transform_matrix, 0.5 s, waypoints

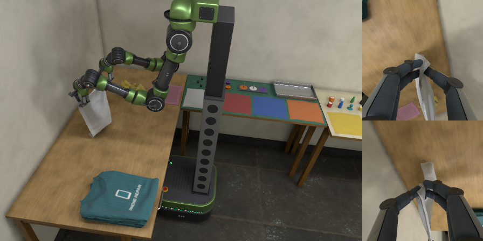R 564 10 1110, 20 -5 -98, -95 25 -21, 2, tips 0 -9 142, 12 9 144, -12 11 145. L 621 247 1103, 21 -5 -98, 89 -41 21, 0, tips 0 6 143, 12 -8 145, -12 -7 144. Base. Camera -77 1452 2113, 8 -75 -65, -99 -14 5
right matrix: -0.255 -0.945 0.204 0.564 -0.967 0.250 -0.049 0.010 -0.005 -0.210 -0.978 1.110; gripper: 0.002; thumb: 0.000 -0.009 0.142; index: 0.012 0.009 0.144; middle: -0.012 0.011 0.145
left matrix: 0.416 0.886 0.205 0.621 0.909 -0.414 -0.052 0.247 0.039 0.208 -0.977 1.103; gripper: 0.000; thumb: 0.000 0.006 0.143; index: 0.012 -0.008 0.145; middle: -0.012 -0.007 0.144
base: 0.000 0.000 0.000

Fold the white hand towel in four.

right matrix: -0.278 -0.947 0.158 0.521 -0.961 0.274 -0.047 0.021 0.001 -0.165 -0.986 1.064; gripper: 0.000; thumb: 0.000 0.007 0.134; index: 0.012 -0.003 0.139; middle: -0.012 -0.004 0.139
left matrix: 0.423 0.891 0.163 0.578 0.906 -0.421 -0.049 0.259 0.025 0.168 -0.985 1.058; thumb: 0.000 -0.011 0.133; index: 0.012 0.008 0.138; middle: -0.012 0.006 0.139
base: 0.000 0.001 0.000
